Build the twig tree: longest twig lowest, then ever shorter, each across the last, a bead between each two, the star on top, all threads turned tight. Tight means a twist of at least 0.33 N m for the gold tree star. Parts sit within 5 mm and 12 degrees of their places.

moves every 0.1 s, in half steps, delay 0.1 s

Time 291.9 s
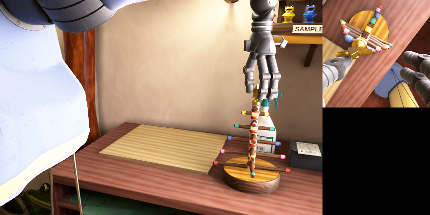C515 R575546476500600500515499401083t500447677i515552678m485553678e597437373

R537498506502492499500
R536498495502492499500
R532498484500492500500
R527498475500492500500t500501500
R518496470501492497500t500503500e501514468
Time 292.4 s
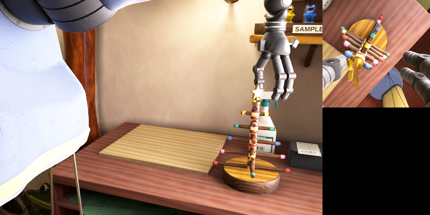C515 R586546476500600500523500403089t500441676i515552678m485553678e597439372

R509496466499492498500e501512463
R498496465500490500500t500505501e501516466
R485496467500490500500t500506501
R476498472499492498500t500506501
R470498482499492498500t500506500
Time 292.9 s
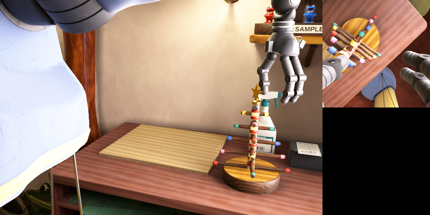C515 R587546467500600500531500405086t500444677i515552678m485553678e597442362

R465496493498490501500
R464496505498490501500
R467498515500490500500t500499500
R472498524500490500500
R482496532500490500500t500496500
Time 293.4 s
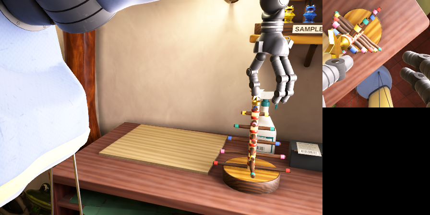C515 R579546468501600500539500408080t500450677i515552678m485553678e597442363

R491496536501490502500e498482535
R503498537501490502500t500495500
R516498535500492500500t500494500
R524496528500492500500
R531496520502492499500t500495500
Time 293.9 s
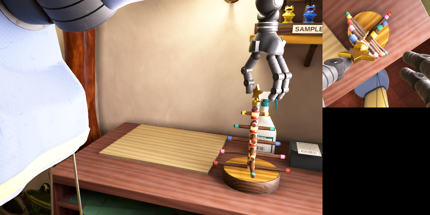C515 R580546477500600499547499412084t500446677i515552678m485553678e596436373

R534496509502492499500
R536496500502492499500
R533498490500492500500t500501500
R527498479499492498500t500502500e501506479
R521498471501492497500t500505500
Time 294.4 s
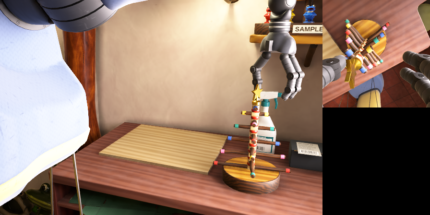C515 R589546478500600500555500417091t500439676i515552678m485553678e597438373

R513498464499492498500t500508500
R503500462497492499500t500510500
R492502463499492498500t500511500
R480502470499492498500t500512500
R469500475497490499500t500512500
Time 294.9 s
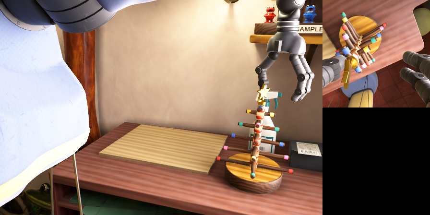C515 R591546470500600501562501421089t500441676i515552678m485553678e597441364

R468498485497490499500t500510500
R472498494t500508500
R487498496497496499500t500507500
R504498495t500506500
R510498497t500505501
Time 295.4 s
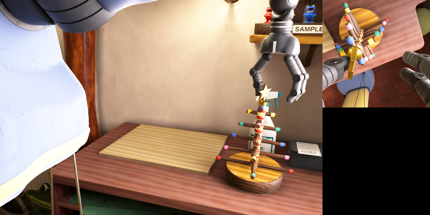C515 R587546468501600500566499425083t500447676i515552678m485553678e597442363

R504498495e500500500
Re500498500
Rt500505500
hold
R495500498
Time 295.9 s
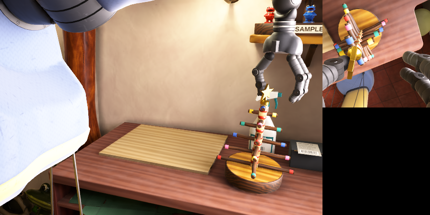C515 R588546468500600500566500425084t500447677i515552678m485553678e597441363

R494500501
R493500504t500504499
R490500507
R488500508
R489500510t500505500
